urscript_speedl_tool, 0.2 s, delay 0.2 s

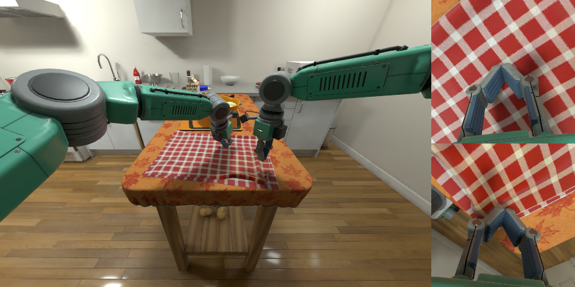R 153 288 380, 0 100 0, 79 0 61, 0. L 47 341 540, 22 90 38, 86 0 -50, 0. Base. Head 0 32. Camera 1256, 0 53 85, 100 0 0

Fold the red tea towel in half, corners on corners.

speedl(in_tool([0.000, 0.000, 0.000, 0.00, 0.00, 0.00]), a=5) # right
rq_move(255) # right
speedl(in_tool([0.023, -0.016, 0.017, 0.00, 0.00, 0.00]), a=5) # left
rq_move(255) # left
set_base([0.000, 0.000, 0.00])
set_head([0.00, 0.00])
